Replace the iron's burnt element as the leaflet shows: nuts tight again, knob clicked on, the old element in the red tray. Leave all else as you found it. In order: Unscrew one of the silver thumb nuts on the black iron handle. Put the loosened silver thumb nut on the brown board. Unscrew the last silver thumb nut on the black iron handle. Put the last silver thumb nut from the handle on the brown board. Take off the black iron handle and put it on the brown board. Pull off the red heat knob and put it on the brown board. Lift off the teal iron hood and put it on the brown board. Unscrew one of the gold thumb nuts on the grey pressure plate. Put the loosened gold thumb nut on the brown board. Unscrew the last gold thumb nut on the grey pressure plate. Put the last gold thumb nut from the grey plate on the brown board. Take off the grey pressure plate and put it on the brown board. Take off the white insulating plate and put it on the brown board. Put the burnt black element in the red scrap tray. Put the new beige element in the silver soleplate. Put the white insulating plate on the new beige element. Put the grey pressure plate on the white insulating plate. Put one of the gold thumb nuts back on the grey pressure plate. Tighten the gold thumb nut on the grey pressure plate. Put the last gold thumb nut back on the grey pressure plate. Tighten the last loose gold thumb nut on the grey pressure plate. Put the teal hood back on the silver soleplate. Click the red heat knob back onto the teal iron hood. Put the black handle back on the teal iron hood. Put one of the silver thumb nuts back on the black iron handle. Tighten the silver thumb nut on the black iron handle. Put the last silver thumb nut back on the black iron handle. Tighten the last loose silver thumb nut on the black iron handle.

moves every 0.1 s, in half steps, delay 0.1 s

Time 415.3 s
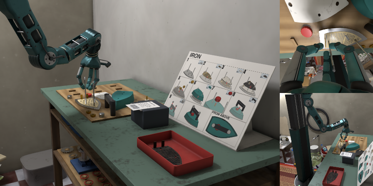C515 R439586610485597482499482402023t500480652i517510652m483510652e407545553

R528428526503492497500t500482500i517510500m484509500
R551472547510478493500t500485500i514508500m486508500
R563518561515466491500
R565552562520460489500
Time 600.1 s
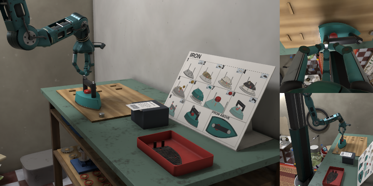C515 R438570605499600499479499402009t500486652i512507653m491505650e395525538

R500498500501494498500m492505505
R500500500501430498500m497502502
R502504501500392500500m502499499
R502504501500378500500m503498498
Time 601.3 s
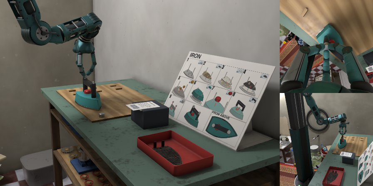C515 R438570605500600500564500423011t500486652i512507653m488507652e405521546

R498518499500628500500
R498518499500626500500
R500512500500602500500i499499500m499501502
R500500500501564498500t500501500
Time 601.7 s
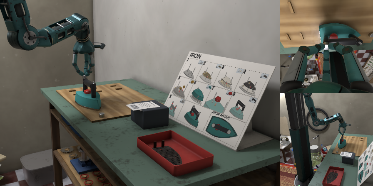C515 R438570605499600500483499402011t500485652i513507653m489506651e395525538

R500496500501508498500i498499499
R500498500501444498500
R502502501500398500500i500500499m500500499
R502504501502380501500i501500500
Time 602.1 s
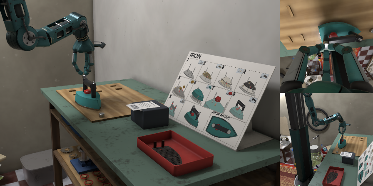C515 R438569605500600499493499400011t500486652i511506652m487507653e394525538

R502504501502374501500
R502504501500374500500
R503510503500392500500
R501522503499430502500
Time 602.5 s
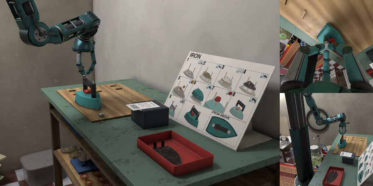C515 R438569605501600500573499431011t500486652i512507652m488507652e403522545

R500526500499488502500
R499520497500558500500
R499518497500606500500m501500501
R499518497499624502500
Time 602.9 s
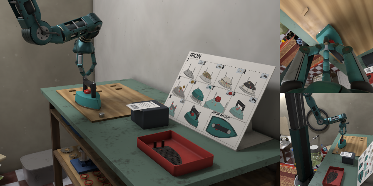C515 R438570605501600501567500426011t500486652i512507652m488507651e405521547

R498518499499628502500i500500501
R498518499498626499500
R498514499500608500500m500500502
R498502499501572498500
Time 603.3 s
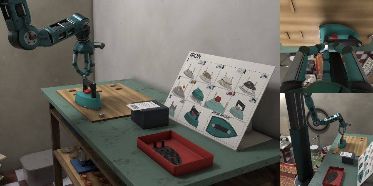C515 R438570605500600499487499401011t500486652i512507653m488507652e395525539

R498496499501540498500
hold
R502500501m500500499
R500504500
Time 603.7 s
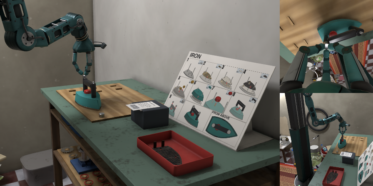C515 R438569605500600500462500407011t500486652i512507653m488507654e392525537

hold
R500506500500484500500
R500506500500440500500
R500506500499400502500
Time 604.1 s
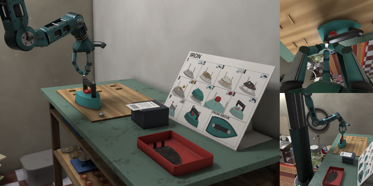C515 R438569605500600500471500404011t500486652i512507653m488507653e393525537

R502506501500380500500
R504506502502376501500
R502506501501374503500
R502508501499386502500
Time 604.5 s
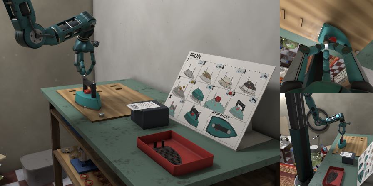C515 R438569605501600500552500414011t500486652i512507653m488507653e400523542

R500518500499422502500
R500526500499474502500
R500520500500544500500
R498518499500598500500
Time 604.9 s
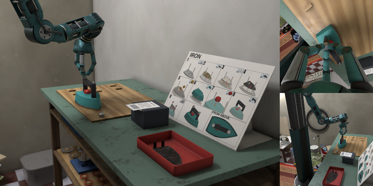C515 R438570605500600500582500443011t500486652i512507653m488507652e407520548

R498518499499624502500
R498518499499628502500i500500499
R498518499500626500500
R498514499500614500500
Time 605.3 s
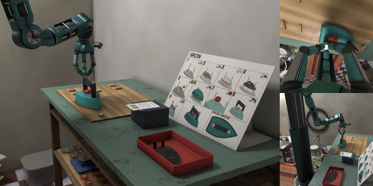C515 R438570605500600500512500401011t500486652i512507652m488507652e398524541

R498504499501580498500m499501501
R500496500501534498500i499500500
R500496500500468500500m499501501
R500500500500414500500
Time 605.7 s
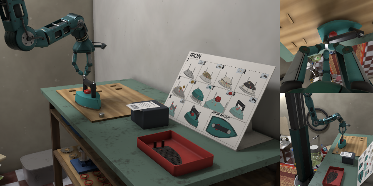C515 R438569605500600499469499405011t500486652i512507652m488507652e393525537

R502504501500384500500
R502506501502376501500m501500500
R504504502502374501500
R502506501502380501500
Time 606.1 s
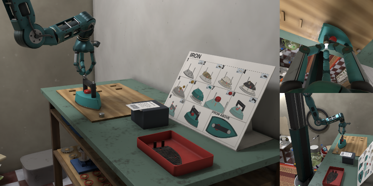C515 R438569605500600500548500412011t500486652i512507652m488507653e399524542

R501516503499414502500
R500526500499460502500
R500522500500530500500
R499518497498590499500i500500501
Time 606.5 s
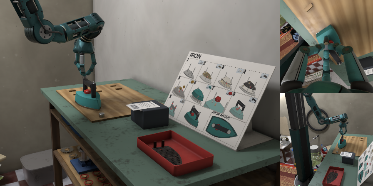C515 R438570605500600501583500445011t500486652i512507652m488507652e407520549

R499518497497622501500
R498518499499628502500i501500501
R498518499500626500500
R499516497500620500500
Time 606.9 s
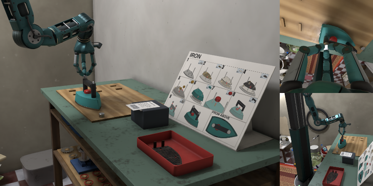C515 R438570605500600499516499401011t500486652i512507652m488507652e399524541

R498508499501590498500i501500501
R500496500501546498500
R500496500500480500500i500500501
R500500500500422500500
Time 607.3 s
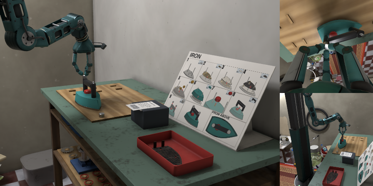C515 R438569605500600499468499405012t500486653i513507653m488507653e393525537

R502504501502388501500i499500500
R502504501502376501500
R502504501502374501500
R502506501502376501500
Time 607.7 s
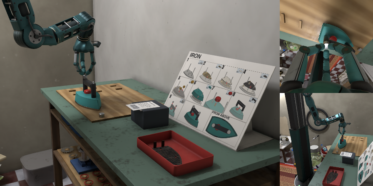C515 R438569605500600499545499411011t500486652i512507653m488507653e399524541

R502514501502408501500
R502524501500450500500
R500524500497518501500
R498520499497580501500
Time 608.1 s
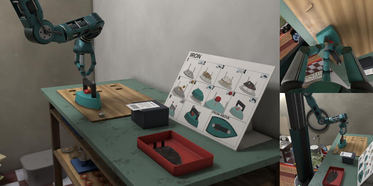C515 R438570605501600501584500446011t500486652i511507652m488507653e406520548

R499520497497618501500
R499520497500628500500
R498518499500626500500
R498518499500622500500i501501500
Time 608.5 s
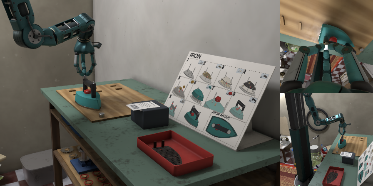C515 R438570605500600500520500402011t500486652i512507652m488507652e399524541

R498510499500596500500
R498498499501558498500
R500496500501494498500
R500498500500430500500
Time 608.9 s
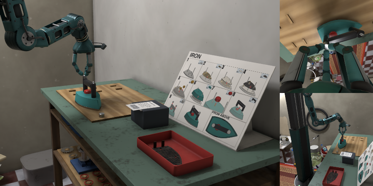C515 R438569605500600499466499406012t500486653i513507652m488507653e393525537

R500502500500392500500i499500500
R502504501502378501500
R504506502502374501500
R504506502502374501500
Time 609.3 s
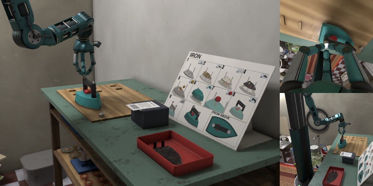C515 R438569605500600500540499409011t500486652i512507652m488507653e398524541

R501512503500400500500
R499522502499438502500
R500524500499502502500
R501520498500570500500
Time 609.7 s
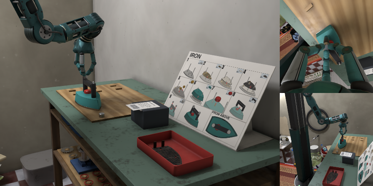C515 R438570605500600500585500447011t500486652i512507652m488507652e406520548

R499520497498614499500
R498518499497626501500
R500518500499596502500
R500518500502548501500i500500501
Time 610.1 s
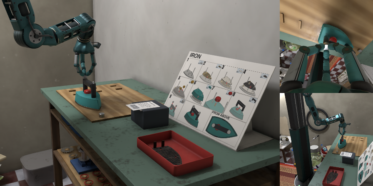C515 R438570605500600499527499404011t500486652i512507652m489507652e399524542

hold
hold
R498518499498550499500
R498518499498594499500
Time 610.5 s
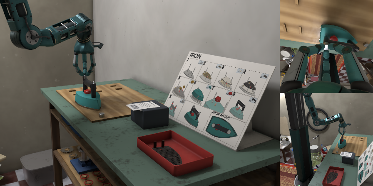C515 R438570605500600500513500401011t500486652i512507652m488507652e397524540

R498508499500586500500m499500501
R500496500502546501500
R500496500500480500500t500501500
R500500500500422500500
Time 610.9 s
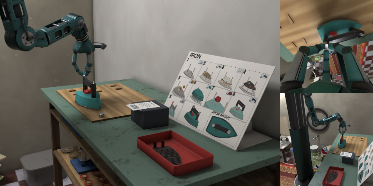C515 R438569605500600499474499404011t500486652i512507653m488507653e393525537

R502504501500388500500
R502504501502376501500
R504504502502374501500
R502506501502376501500
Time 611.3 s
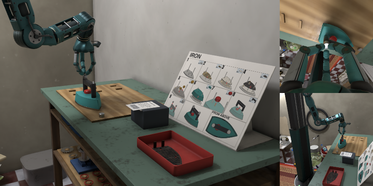C515 R438569605500600500555500416011t500487653i512507653m488507653e402523544

R501516503500408500500
R500526500499450502500
R500524500499518502500
R501520498498580499500m501500500
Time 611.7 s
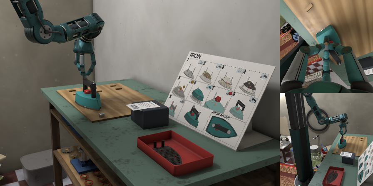C515 R438570605500600501584500446011t500487652i512507653m488507653e407520548

R499520497498616499500t500499500
R499518497499628502500
R499518497499628502500i500500499
R499518497500624500500
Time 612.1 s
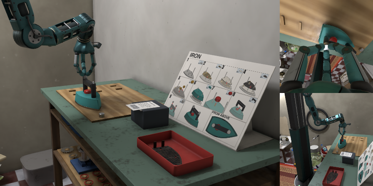C515 R438570605500600500520500402011t500486652i512507653m488507652e399524541

R498510499501594498500
R498498499501556498500
R500496500500494500500i500500501
R502498501500432500500t500501500
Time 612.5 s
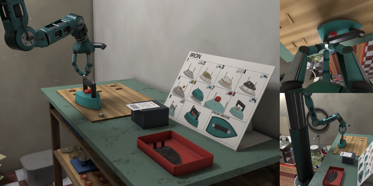C515 R438570605500600500467499406012t500485653i512507652m488507653e393525537

R502502501500392500500
R502504501503378499500
R502506501502374501500
R502506501500374500500
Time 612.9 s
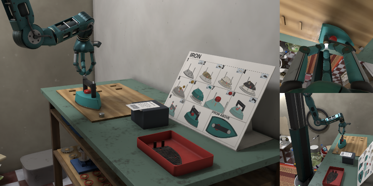C515 R438569605501600500540500409011t500486653i513507653m488507653e398524541

R501512503500400500500
R501524503499438502500
R500526500499502502500
R501520498500570500500
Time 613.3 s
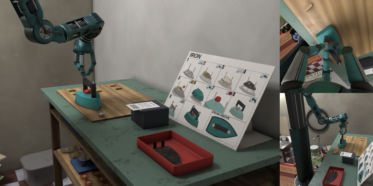C515 R438570605500600500585500447011t500486653i512507653m488507652e407520548

R501520498500614500500i499500500
R500520500499626502500
R500518500499626502500
R499518497498626499500
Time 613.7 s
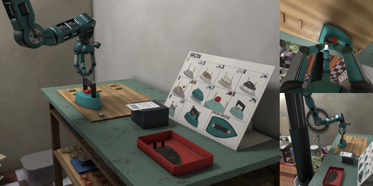C515 R438570605500600500525500403011t500486653i513507653m488507652e399523542

R498512499501604498500
R500500500501566498500i499499499m499501501
R500496500501506498500
R500498500500442500500
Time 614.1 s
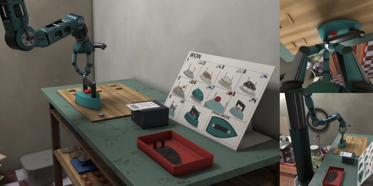C515 R438570605499600499466499406011t500486653i512507652m488507652e393525537

R500502500500398500500
R502504501502380501500i500500501
R502506501502376501500
R504506502502374501500
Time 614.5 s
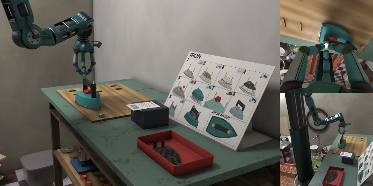C515 R437569605500600499536499407011t500486653i512507652m488507653e398524541

R502510501500392500500
R502520501500430500500
R500526500499488502500
R498520499499558502500m501500500
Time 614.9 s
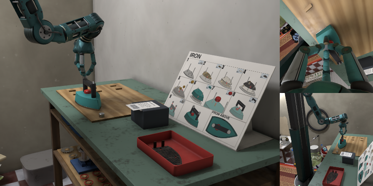C515 R438570605501600501585500447011t500486653i511506652m487507653e406520548

R499518497497606501500i501501500
R499518497497624501500
R498518499500626500500
R497518497500626500500i501501501
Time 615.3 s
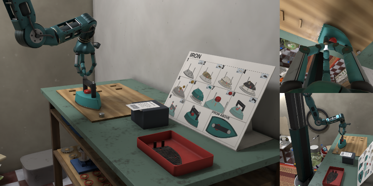C515 R438571605500600499530499404011t500486653i512507652m488507652e400523542

R498512499500610500500
R498502499501574498500
R498496499501522498500
R500496500500456500500
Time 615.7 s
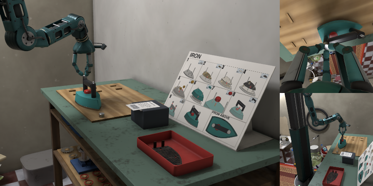C515 R438570605500600500468499405012t500486653i513507653m488507653e393525537

R502500501500404500500
R502504501502380501500i499500500
R502506501502376501500
R504506502502374501500
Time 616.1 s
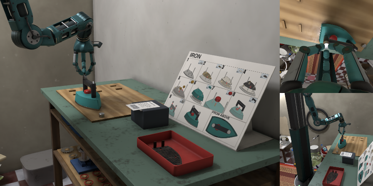C515 R437569605500600499532500405011t500486653i512507653m488507653e398524540

R502508501500386500500
R499518502500422500500
R499526502499460502500
R500520500
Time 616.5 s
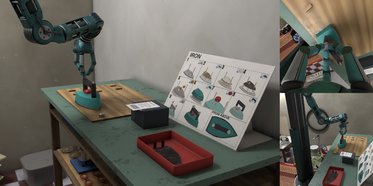C515 R438570605501600500585500447011t500486653i512507652m488507652e406520548

R500518500499496502500
R500518500
hold
R500518500498516499500
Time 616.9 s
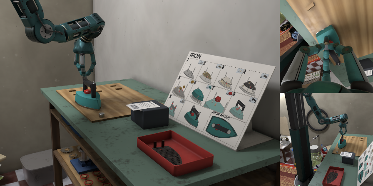C515 R438570605500600501587500450011t500486653i512507652m488507652e407520549

R500518500498562499500m500500501
R501518498498604499500
R499518497500624500500
R499518497500628500500
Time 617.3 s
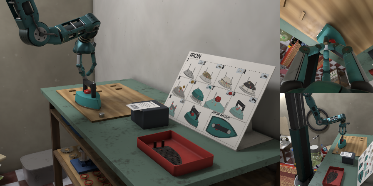C515 R438571605500600500554500416011t500486653i512507652m488507652e403522545

R498518499500626500500
R498516499500616500500t500501499m499501501
R500504500501580498500
R500496500501534498500
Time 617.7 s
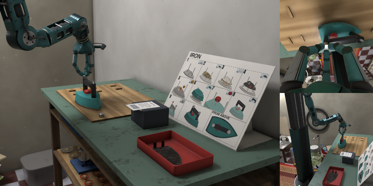C515 R438570605500600499474499403011t500485653i512507653m489506652e394525538

R500496500500468500500
R500500500500414500500
R502504501502384501500t500500501
R502506501502376501500
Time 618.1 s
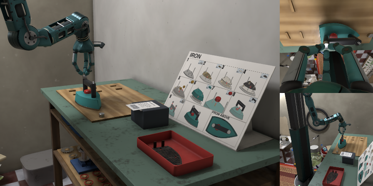C515 R438569605500600499505499400011t500486652i512507653m488507653e395525538

R504506502502374501500
R502508501502380501500
R502516501500414500500
R500524500499460502500
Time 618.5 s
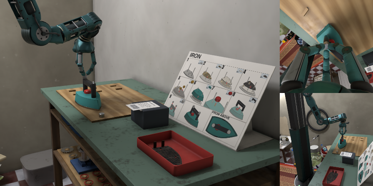C515 R438570605501600501579500439011t500486653i512507653m488507653e404521546

R500522500499530502500
R499518497498590499500m501500500
R499518497498622499500
R498518499499628502500
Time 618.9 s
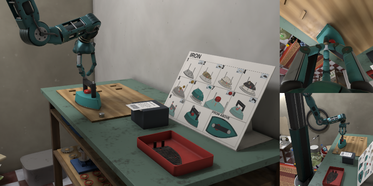C515 R438571605501600500548499412011t500486653i512507653m488507653e401523543

R498518499500626500500m501500500
R498516499500620500500
R498506499500588500500
R498496499501546498500t500500499
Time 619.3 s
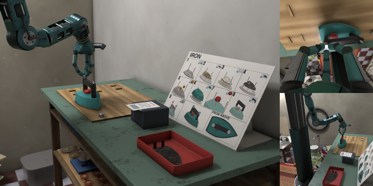C515 R438571605500600500477500403012t500486653i512507653m488507653e394525538

R500496500501480498500
R500500500500422500500
R503504499500388500500
R502504501502378501500t500500501
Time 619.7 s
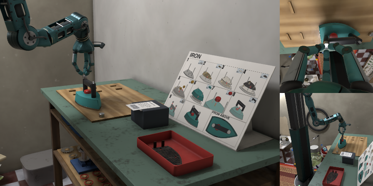C515 R437569605500600499502499400011t500486652i512507653m488507653e395525538

R504504502502374501500
R503506503502376501500
R501516503499406502500
R500524500499450502500
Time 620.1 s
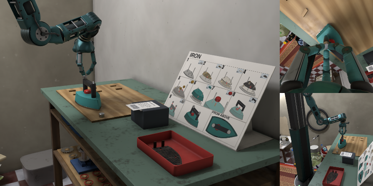C515 R438569605501600501577500437011t500486653i512507653m488507653e404522546

R500524500500518500500
R501520498498580499500
R499520497497618501500
R498520499499628502500
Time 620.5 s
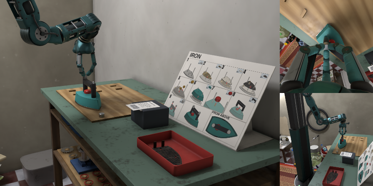C515 R438570605501600500561500421011t500486653i512507652m489507652e404521546

R498520499500628500500m499501501
R498518499500622500500t500500499
R500510500501594498500t500501499
R500498500501556498500
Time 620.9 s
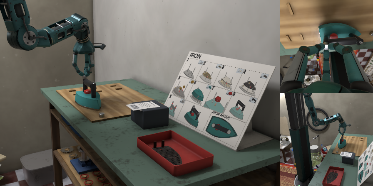C515 R438571605500600500480499402011t500485652i512507652m489506652e395525538

R500496500501494498500m498501502
R500498500500432500500m499500501
R500504500500392500500m501500500
R502504501502378501500
